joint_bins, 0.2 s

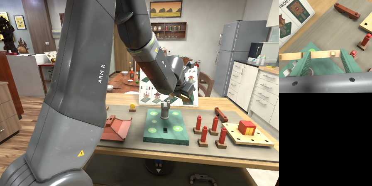R joints 34 30 105 -97 0 -71, 560 -330 1049, 59 -40 -70, -67 -73 -14, 61. Torso joints 473. Base. Camera -97 -183 1299, 93 11 -34, 11 -99 0

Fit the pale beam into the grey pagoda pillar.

136 126 123 101 104 130 120 128 128 128 128
